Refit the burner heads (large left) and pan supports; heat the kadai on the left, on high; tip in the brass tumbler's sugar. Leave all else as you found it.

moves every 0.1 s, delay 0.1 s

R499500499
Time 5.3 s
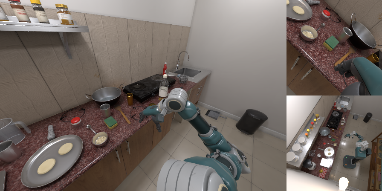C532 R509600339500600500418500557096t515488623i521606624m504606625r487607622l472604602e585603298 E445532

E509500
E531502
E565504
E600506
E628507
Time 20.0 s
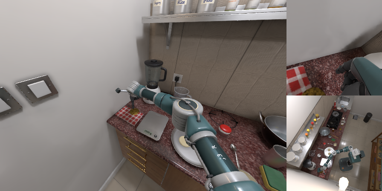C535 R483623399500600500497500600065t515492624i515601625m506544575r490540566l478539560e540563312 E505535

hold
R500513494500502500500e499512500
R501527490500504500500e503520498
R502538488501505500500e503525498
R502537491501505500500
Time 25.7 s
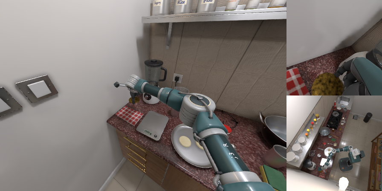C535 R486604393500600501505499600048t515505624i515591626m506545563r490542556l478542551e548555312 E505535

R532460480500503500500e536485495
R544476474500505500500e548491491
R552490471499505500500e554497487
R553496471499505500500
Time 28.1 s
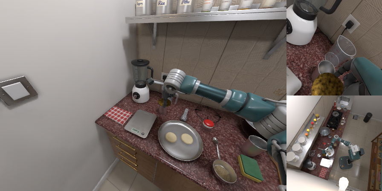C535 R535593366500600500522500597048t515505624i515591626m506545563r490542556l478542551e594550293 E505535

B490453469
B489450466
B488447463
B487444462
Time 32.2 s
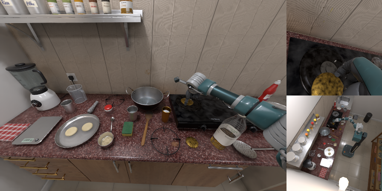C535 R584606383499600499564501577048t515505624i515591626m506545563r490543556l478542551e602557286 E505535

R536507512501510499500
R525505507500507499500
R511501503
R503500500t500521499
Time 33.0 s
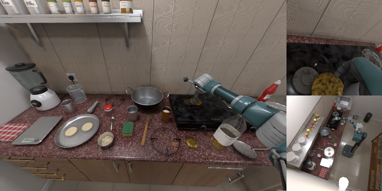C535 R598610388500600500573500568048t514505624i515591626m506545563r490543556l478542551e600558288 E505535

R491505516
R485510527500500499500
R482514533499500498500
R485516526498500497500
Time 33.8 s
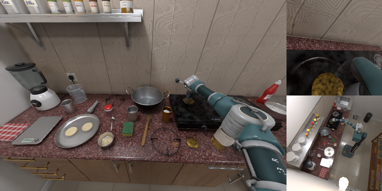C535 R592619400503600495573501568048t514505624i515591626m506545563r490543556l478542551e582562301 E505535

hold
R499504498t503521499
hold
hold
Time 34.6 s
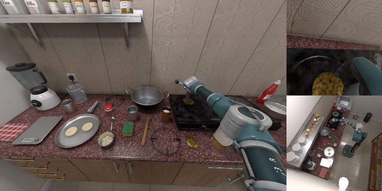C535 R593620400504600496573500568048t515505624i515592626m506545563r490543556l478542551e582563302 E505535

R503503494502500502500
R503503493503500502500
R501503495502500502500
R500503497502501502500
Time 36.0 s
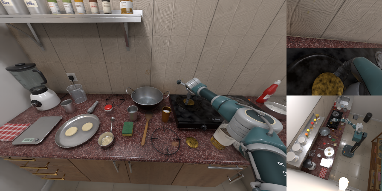C535 R593621400500600500574500568051t515503624i515593625m506545563r490543556l478542551e586564299 E505535

Rt500498500i500502500
Rt500491500i500507500m500499504r500499504l501498503
Rt500491500i500505500m500499506l500499503
Rt500495500m500500506r500498507l500499503
Rm500500506l501497504
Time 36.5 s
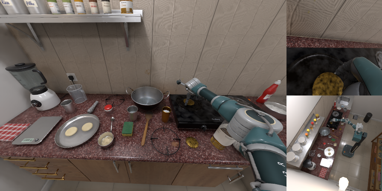C535 R593621399500600500574500568062t515494624i515600625m506544566r490542559l478541553e586564299 E505535

R499492499m500500505r500501503l501498504
R499479498m500499504r500500502l501499503
R498471498r500500502
R498471498m500500501l501500502
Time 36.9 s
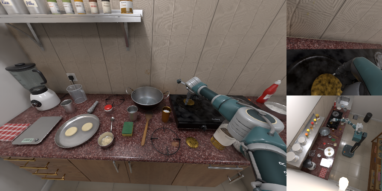C535 R593618399500600500574500568063t515494624i515600625m506544573r490541564l478539557e587562299 E505535

R499480498r500499501
R499490498
hold
R499499499
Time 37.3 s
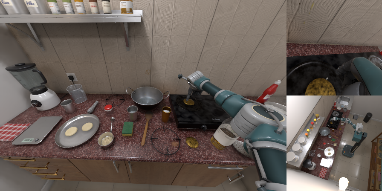C535 R593610399500600500574500568063t515494624i515600625m506544574r490540566l479539559e587558298 E505535

hold
R498499496t500503500i500498500
R495498484500499500500t500502500
R492498468t500508501i500492501m500500499r500500499l500501499
R490497453t500501500i500499500m499500500r500500501l500500501
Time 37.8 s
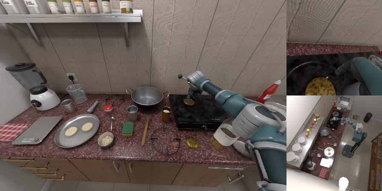C535 R592610397500600500573500568060t515496625i515598626m506544574r490540566l479539559e590558297 E505535

R487497444t500507501i500494501m500500499r500500499l500501500
R486496441t500498499i500502499m500500501r500500501l500500501
R485497440t500504500i500496500m501500500r500500499l500500499
R485497440t500511501i501490501m500500497r500500497l500500497
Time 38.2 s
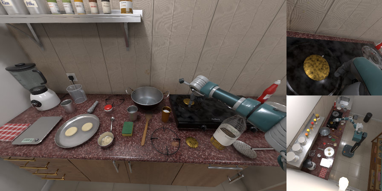C535 R588608378500600501573499568052t515501625i515593626m506544574r490540566l479539559e605558283 E505535

R485497440t500497500i500503500m500500501r500500501l501500500
R486497440498500500500m500500501r500500501l500500501
R486499441m500500502l500500502
R486506443t500497499i500502499
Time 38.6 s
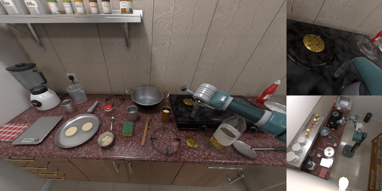C535 R583607355501600501573499568053t515501625i515594626m506543574r490540566l479539559e615557270 E505535

R487515446
R490530457
R492540470
R495539483e502507494
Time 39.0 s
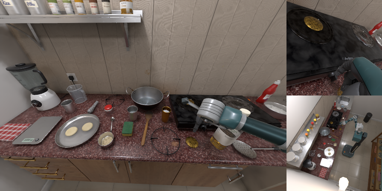C535 R578612334501600501573499568057t515498624i515596625m506543574r490540566l478539560e620560259 E505535

R497528491e501504497
R498514497e501503498
hold
hold
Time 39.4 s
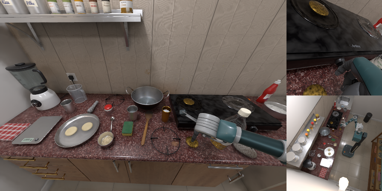C535 R577624329500600500573500568057t515498624i515596625m506544574r490540566l478539560e620562257 E505535

hold
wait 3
R498499500
hold
hold
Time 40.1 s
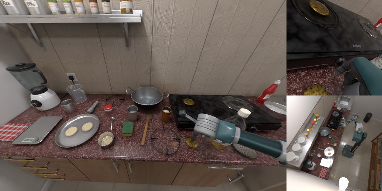C535 R577624330500600500573500568057t515498624i515596625m506544574r490540566l478539560e620562258 E505535

hold
R498513499
R498526498
R498535498500499499500
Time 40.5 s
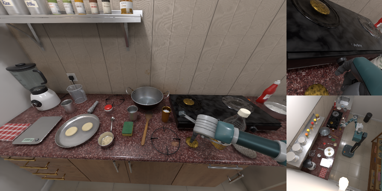C535 R577628330500600500573500568057t515498624i515596625m506543574r490540566l478539560e620563258 E505535

R498534498
R498528499501499500500
R499520499
R499514499
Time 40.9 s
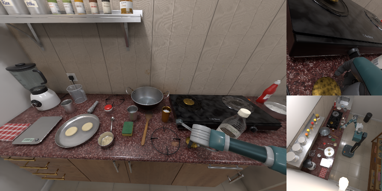C535 R576640329501600501572499569057t515498624i515596625m506544574r490540566l478539560e619568260 E505535

R498511499
R499506500
R499506498
R499506498
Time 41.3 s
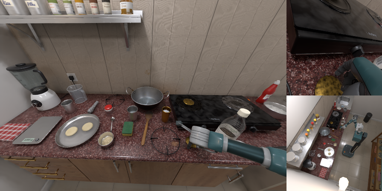C535 R576642330500600501572500569058t514497624i515596625m506543574r490540566l478539560e619569260 E505535

Rt502502501
hold
R499504498
R499502498
R499500498t501505500i500494500
hold
Ri500494500
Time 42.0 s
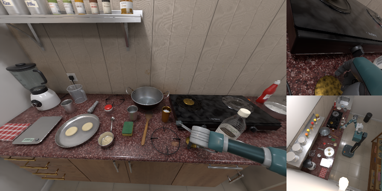C535 R576642330500600500572500569055t514498624i515594625m506543574r490540566l478539560e619569260 E505535

R499500498500500499500t501506500i500494500
Ri500494500
Rt500507500i500493500
Rt500507500i500494500
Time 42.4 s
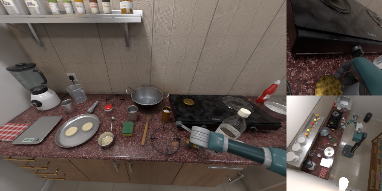C535 R576642329501600500572499569049t515501624i515588625m506543574r490540566l478539560e619569260 E505535

Ri500499500
Rt500507500
Rt500503500i500498500
Rt501509500i501491500m500500499r500500499l501500499
Rt501516500i501483499m500500497r500500497l501500497
Rt501522499i502480498
R499501499m500500497r500500497l501500497
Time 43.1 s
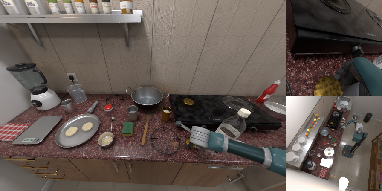C535 R576642329501600501572499569043t515506624i515583625m506544573r490540565l479539558e619569260 E505535

Rt501522499i502480498m500500497r500500497
R499502499m500500497l500500498
Rm500500497r500500497l500500498
R499503499
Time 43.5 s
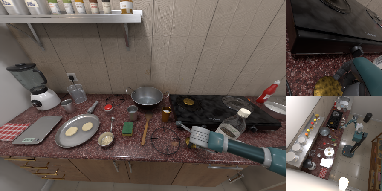C535 R576642330501600501572499569041t515507624i515583625m506544569r490540561l479539555e619569260 E505535

Rm500500497r500501497l500501498
hold
Rt502522498m500500497l500501498
R500502499
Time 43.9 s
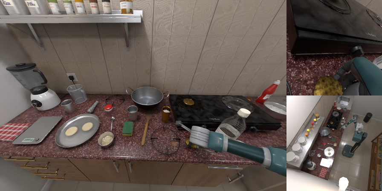C535 R576642330500600501572499569041t514507624i515583625m506544565r490540558l478540552e619569260 E505535

R500499499m500501498r500501499l500501499
R500496499
R499491498
R498487498t502521498r499502499
R498489499
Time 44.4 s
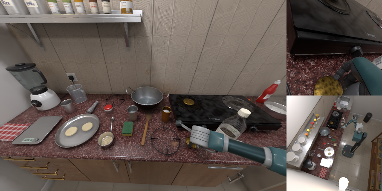C535 R576641329501600500572499569042t515507624i516583625m506545563r490541557l478541551e619568259 E505535

R499494499
hold
hold
hold
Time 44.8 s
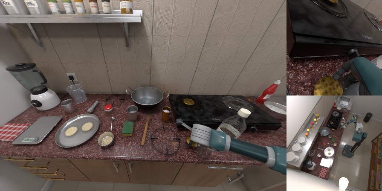C535 R576638329501600500572499569042t515507624i516583625m506545563r490543556l478541551e619568259 E505535

R498486500
R498472501
R497457502
R497451502
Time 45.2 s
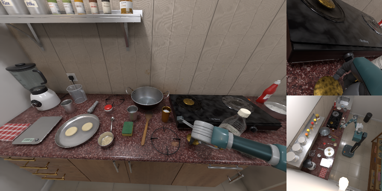C535 R576629330501600500572499569042t515507624i516583625m506545563r490543556l478541551e620565258 E505535

R498446505e501481500
R500446509e501480502
R503448516500502500500
R505453522500504500500
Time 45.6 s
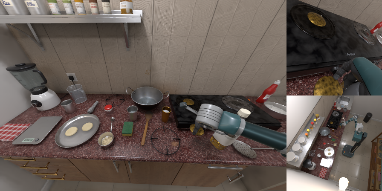C535 R576611333501600501572499569042t515507624i516583625m506545563r490543556l478541551e620559259 E505535

R509458530500507500500
R512463535500508500500
R514466539500509500500
R514469540500509500500
